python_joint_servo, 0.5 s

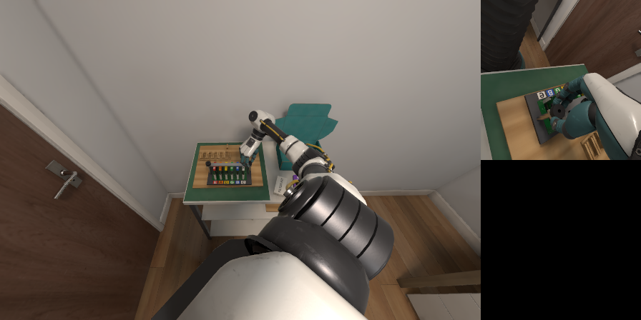R joints 14 52 74 87 -98 -94, 363 -479 122, -1 0 -100, 9 100 0, 20, tips 15 30 124, 24 63 126, 7 65 126, -10 41 65, -22 39 59. Torso joints 458. Base. Head -47 49. Camera 44 -62 754, 44 -48 -76, -74 -68 0
arm.servo_j([0.240, 0.907, 1.287, 1.512, -1.703, -1.635])
arm.gripper.move(0.020)
arm.move_thumb(0.015, 0.030, 0.124)
arm.move_index(0.024, 0.063, 0.126)
arm.move_middle(0.007, 0.065, 0.126)
arm.move_ring(-0.010, 0.041, 0.065)
arm.move_little(-0.022, 0.039, 0.059)
torso.move(0.458)
base.move(0.000, 0.000, 0.000)
head.move(-0.827, 0.862)

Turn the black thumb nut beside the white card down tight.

arm.servo_j([-0.293, 1.245, 1.649, 1.724, -0.832, -0.888])
arm.gripper.move(0.002)
arm.move_thumb(0.018, 0.054, 0.115)
arm.move_index(0.022, 0.051, 0.121)
arm.move_middle(0.006, 0.051, 0.120)
arm.move_ring(-0.010, 0.041, 0.060)
arm.move_little(-0.020, 0.040, 0.055)
